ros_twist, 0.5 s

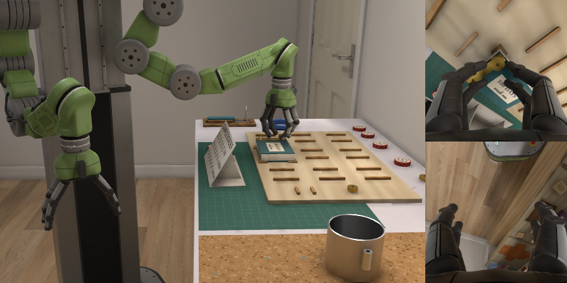R 404 -140 30, 0 0 -100, 0 100 0, 126, tips 18 -74 147, 18 74 147, -18 74 147, -18 -74 147. L 210 527 66, 0 0 -100, 93 37 0, 31, tips 19 24 147, 18 -23 147, -18 -23 147, -18 23 147. Base. Camera 1339 -315 490, -84 45 -31, 47 88 0

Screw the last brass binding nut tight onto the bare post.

right_twist: {linear: {x: 0.000, y: 0.000, z: 0.000}, angular: {x: 0.00, y: 0.00, z: 0.00}}
right_gripper: {position: 0.126}
right_thumb: {thumb_x: 0.000, thumb_y: 0.000, thumb_z: 0.000}
right_index: {index_x: 0.000, index_y: 0.000, index_z: 0.000}
right_middle: {middle_x: 0.000, middle_y: 0.000, middle_z: 0.000}
right_ring: {ring_x: 0.000, ring_y: 0.000, ring_z: 0.000}
left_twist: {linear: {x: 0.155, y: -0.012, z: 0.030}, angular: {x: 0.01, y: -0.01, z: 0.56}}
left_gripper: {position: 0.032}
left_thumb: {thumb_x: 0.000, thumb_y: 0.000, thumb_z: 0.000}
left_index: {index_x: 0.000, index_y: 0.000, index_z: 0.000}
left_middle: {middle_x: 0.000, middle_y: 0.000, middle_z: 0.000}
left_ring: {ring_x: 0.000, ring_y: 0.000, ring_z: 0.000}
cmd_vel: {linear: {x: 0.000, y: 0.000}, angular: {z: 0.000}}
